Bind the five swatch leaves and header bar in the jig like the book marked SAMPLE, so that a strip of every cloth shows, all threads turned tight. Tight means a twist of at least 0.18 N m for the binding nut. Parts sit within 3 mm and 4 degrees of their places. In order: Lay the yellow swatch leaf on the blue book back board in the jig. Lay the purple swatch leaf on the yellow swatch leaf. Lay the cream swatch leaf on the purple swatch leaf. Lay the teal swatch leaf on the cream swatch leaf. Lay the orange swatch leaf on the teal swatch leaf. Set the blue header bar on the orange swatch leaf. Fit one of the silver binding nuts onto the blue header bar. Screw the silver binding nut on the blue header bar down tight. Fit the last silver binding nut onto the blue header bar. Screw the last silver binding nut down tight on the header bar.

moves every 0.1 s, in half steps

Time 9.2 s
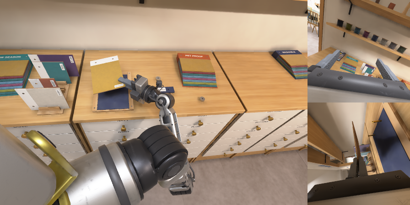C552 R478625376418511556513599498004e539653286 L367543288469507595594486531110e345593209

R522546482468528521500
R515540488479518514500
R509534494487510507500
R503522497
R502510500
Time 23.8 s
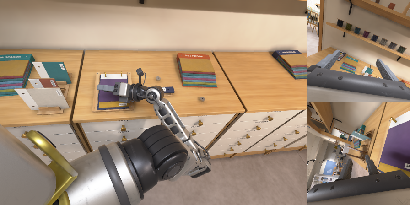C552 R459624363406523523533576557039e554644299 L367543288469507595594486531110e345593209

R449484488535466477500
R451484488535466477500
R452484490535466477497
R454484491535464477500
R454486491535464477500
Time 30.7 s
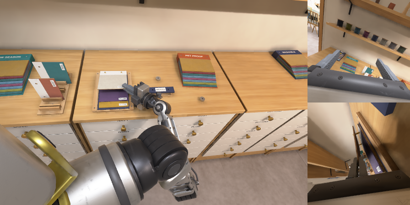C552 R480639382423513562502598481004e542652282 L367543288469507595594486531110e345593209

R498512500494500500500
R500514502494500500500
R500508502
hold
hold
R500500500500500500530
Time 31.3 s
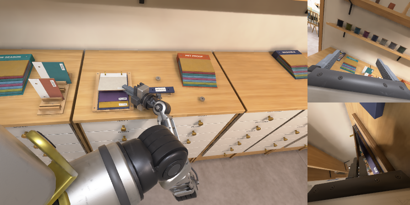C552 R480642383423516562502597478004e542652282 L367543288469507595594486531110e345593209

hold
hold
hold
R505500497
R519500485
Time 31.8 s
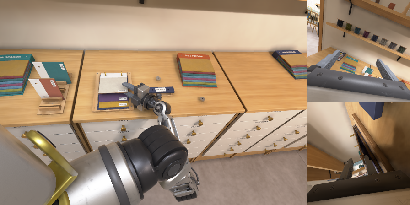C552 R481642382423516562502597478034e542652282 L367543288469507595594486531110e345593209

R529494476
R534482473
R522468480505496497500
R494456491516486492500
R464454505525476485500
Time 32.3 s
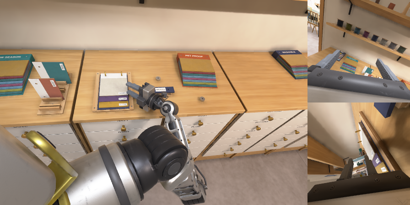C552 R484634377420515558508599486034e547649279 L367543288469507595594486531110e345593209

R447464511533472483500
R441476513538468480500
R439480513538468480500
R441482513538468480500
R441482513538468480500
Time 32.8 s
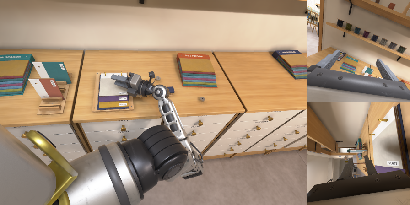C552 R468628381408515537525594524034e548648298 L367543288469507595594486531110e345593209

R441482513538468480500
R441482513538468480500
R443484512538468480500
R444484514538468478500
R444484514538468478500
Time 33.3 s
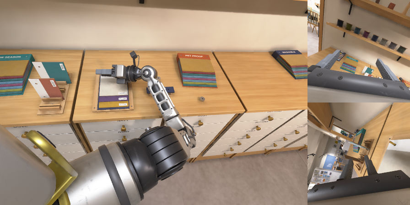C552 R453623385404524515528573563034e543642320 L367543288469507595594486531110e345593209

R446484514538468480500
R446484514538468480500e449470567
R446484514538468480500
R444486514538468480500
R446486516538468480500
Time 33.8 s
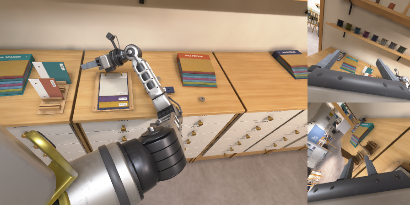C552 R439620388408538499517544588034e530632339 L367543288469507595594486531110e345593209

R446486516538470480500
R446486516538470480500
R449486517536470480500
R453486516534470481500
R460488514529476484500
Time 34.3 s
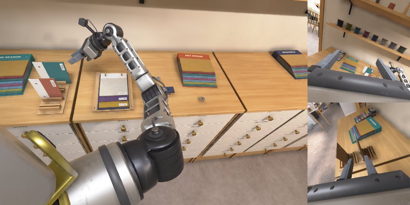C552 R424616393419558489493508599034e513618351 L367543288469507595594486531110e345593209

R471492509520484489500
R485496506513490493500
R493498504
hold
hold
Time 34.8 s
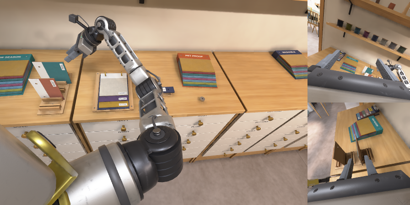C552 R421615394423563489487501599034e508612353 L367543288469507595594486531110e345593209

hold
hold
R487512497
R472526495502500500500
R457538492
R453538493
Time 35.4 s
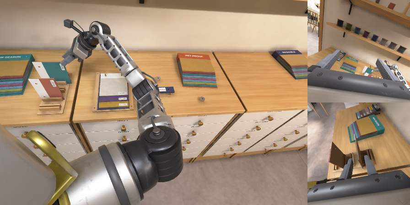C552 R414621393423563490487500599034e505614352 L367543288469507595594486531110e345593209

R461532493
R474520496500500502466
R487510499
R496504499
hold
R502498500
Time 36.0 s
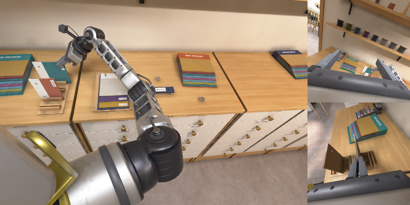C552 R410624393423562490487500599004e501615351 L367543288469507595594486531110e345593209

R504480501
R511460501498500500500
R525446502493506504500
R539450500484514510500e531510500
R549474498473524517500e547538488
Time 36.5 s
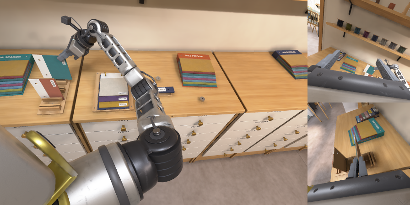C552 R415615393420559490492505600004e505614352 L367543288469507595594486531110e345593209

R552502495464530522500
R554514494463534524500
R555516496463534524500
R555516496463532524500
R555516496463532524500
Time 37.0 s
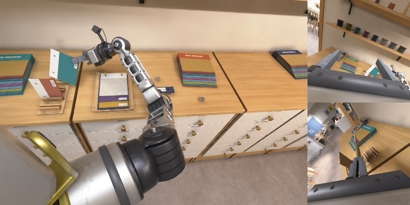C552 R429617392408539500516538591004e521629343 L367543288470507595594486531110e345593209

R555516498461534524500
R555518498460534523500
R555518498462532522500e542544438
R557518498463532524500e536542433
R558518500463534524500e534536431
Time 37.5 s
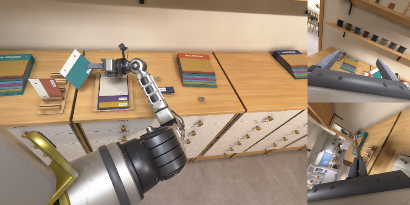C552 R444622391404521519528571564004e534641327 L367543288470507595594486531110e345593209

R558518500462534522500
R558520500462534522500
R558520500463534524500
R560520499463534524500
R560520499463532524500
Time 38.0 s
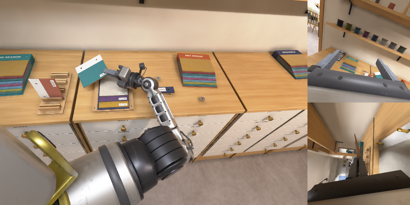C552 R461627391411512543525593526004e541648308 L367543288470507595594486531110e345593209

R560522499463532524500
R560522499462534522500
R558522500464532522500
R553520499468528521500
R537524501477520514500
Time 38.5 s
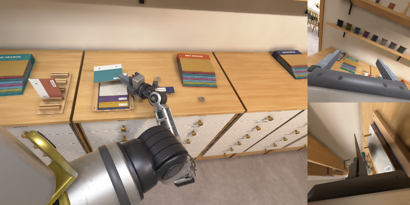C552 R476633390424512564506599489004e541652292 L367543288469507595594486531110e345593209

R519526501487512507500
R506520500
R502510500
R502502500500500500500
R500500500
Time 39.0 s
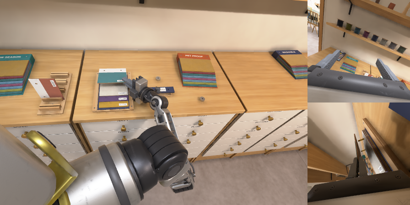C552 R479637390427513567502599483004e540653288 L367543288469507595594486531110e345593209

hold
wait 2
R500502500
R502506500
R502508500
R500510500499502502500
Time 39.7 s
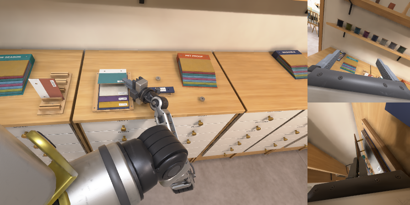C552 R479638390427513567502599483004e540653288 L367543288469507595594486531110e345593209

R500512500
R500512500498500500500
R500512500496498499500
R499512502491500498500
R499510502491500498500
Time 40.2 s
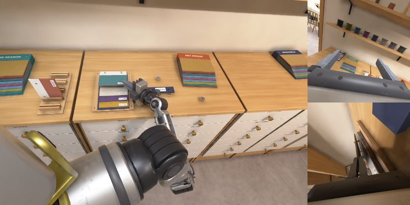C552 R479641390428516567502598479004e540653288 L367543288469507595594486531110e345593209

hold
R500502500498500499500
hold
hold
R500500502500500500518
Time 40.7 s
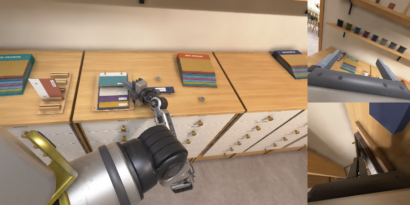C552 R479642390428518567503597476004e540653288 L367543288469507595594486531110e345593209

hold
R500500500
hold
R505500495
R516500483
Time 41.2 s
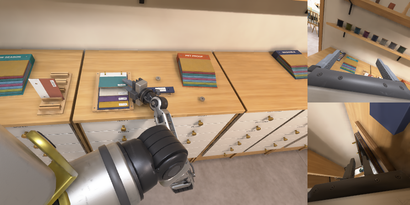C552 R479642390428519567503597476022e540653288 L367543288469507595594486531110e345593209

R528496474
R534482471
R525468475506496499503
R499454488516486492500
R475448500525476485500
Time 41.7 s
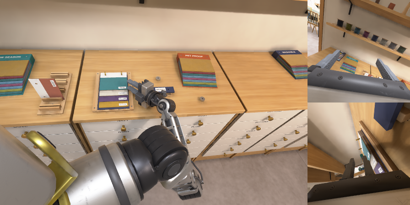C552 R485637384427517566505598479025e546650284 L367543288469507595594486531110e345593209

R460456506532468481500
R456468507536466478504
R456472507538466478500
R458474507538466478503
R458474505538466478500e495484567
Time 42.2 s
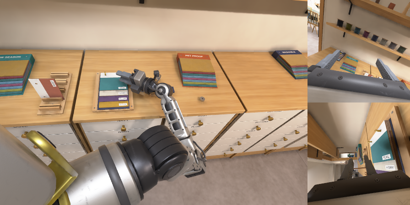C552 R474626386412515545526595518032e550646301 L367543288469507595594486531110e345593209

R455476501538466478500
R452478498536466478500
R449480493536466478503
R446482489538466478500
R442484484538464478500
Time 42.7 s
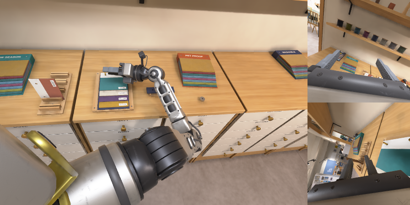C552 R460621385405523521531575558035e547640319 L367543288469507595594486531110e345593209

R441486480535466477500
R438488477535466477500
R437490473538466478500
R435492471538466478500
R434492469536466478500e444476549
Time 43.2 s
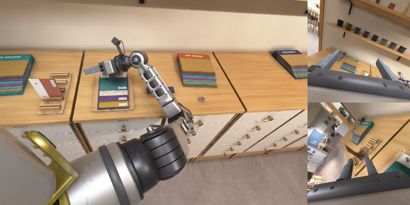C552 R443618379408540502521544587035e539632335 L367543288469507595594486531110e345593209

R434490469536466478500e438476547
R435490471538466478500
R437492473536466478500
R440492476534468481500
R449494478529474484500
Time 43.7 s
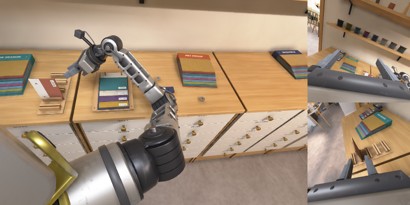C552 R428616372419557491499514599035e522624347 L367543288469507595594486531110e345593209

R465494484520482489500
R479496491513488493500
R491498496
R496500499501498498500
hold
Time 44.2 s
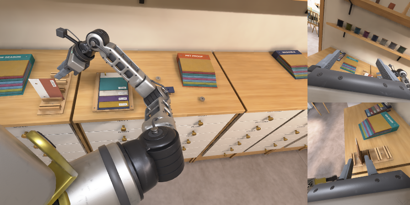C552 R421615369425565490486500599035e516620350 L367543288469507595594486531110e345593209

R500500500
hold
hold
R487512499
R472526497
R459538492
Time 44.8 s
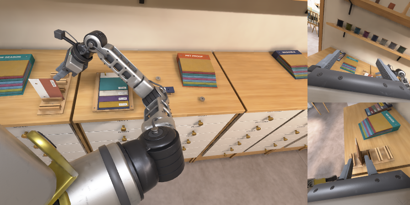C552 R418617369425565489486500599035e514621349 L367543288469507595594486531110e345593209

R454542491
R463534493
R477522498502500500465
R487510499
hold
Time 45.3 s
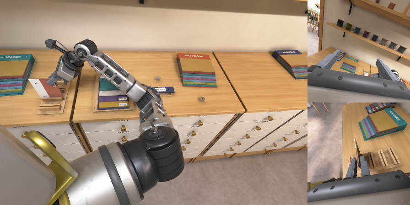C552 R410625367425566490486500599004e509623348 L367543288469507595594486531110e345593209

R500500500
R502496500
R506480500
R511458503499502502500
R517440504491506506500
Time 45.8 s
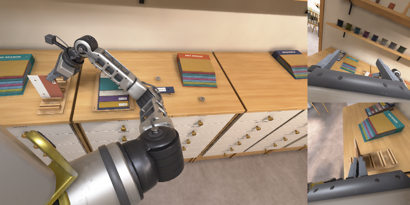C552 R411619368424565490487501599004e509622349 L367543288469507595594486531110e345593209

R522432505484514510500e509494504
R524446504473524517500
R521466503466530521500
R522476507462532522500
R523480509461534524500
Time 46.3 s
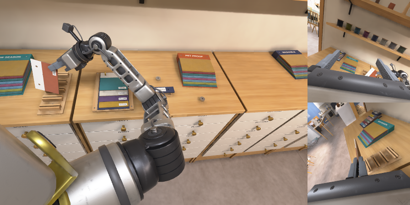C552 R417607369413548494509528596004e515625347 L367543288470507595594486531110e345593209

R528486511461534524500
R535494514463534524500
R542502520462534522500
R549510523462534522500
R556520527463534524500e541546442
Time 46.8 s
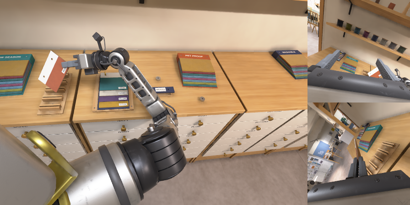C552 R428608374405529510527562574004e526636337 L367543288470507595594486531110e345593209

R562528532463534524500e541548434
R569536534463534524500e540542430
R573540537462534522500e537536428
R576542538462532522500e529534429
R576544538463532524500
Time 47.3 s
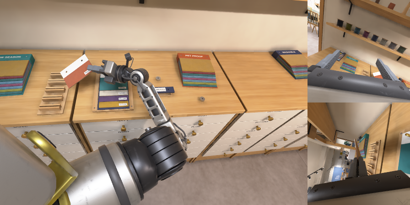C552 R448618383407515532527588538004e535646318 L367543288470507595594486531110e345593209

R576546538463534524500
R576546538462534522500
R578544538462534522500
R578546538462534522500
R575544536464532522500
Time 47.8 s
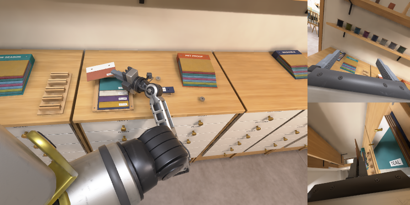C552 R469630393418511556512599498004e538652302 L367543288469507595594486531110e345593209

R566542533468530521500
R545538524477520514500
R524532512487510507500
R509522504
R502510501500502500500
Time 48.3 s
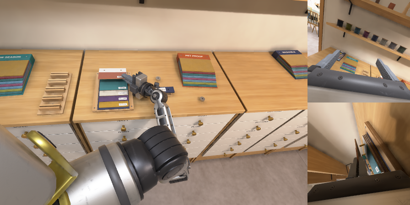C552 R478638397424513564502598483004e537654296 L367543288469507595594486531110e345593209

R500502500500502500500
hold
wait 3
R500502500
R502504500500498500500
R502508500
